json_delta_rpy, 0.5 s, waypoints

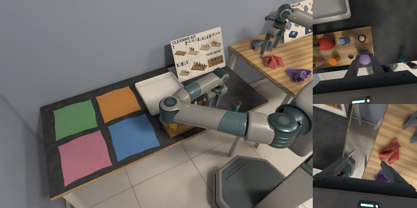R 539 -439 1000, 0 0 -100, 0 -100 0, 128. L 453 154 864, 0 0 -100, -16 -99 0, 40. Base. Camera -34 849 1810, 56 -35 -75, -56 -83 -4

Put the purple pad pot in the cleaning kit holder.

{"right": {"position": {"x": -0.1, "y": 0.1, "z": 0.1}, "rotation": {"roll": -0.1, "pitch": -0.1, "yaw": 0.0}}, "left": {"position": {"x": -0.3, "y": -0.8, "z": -14.3}, "grip": 0.28}}
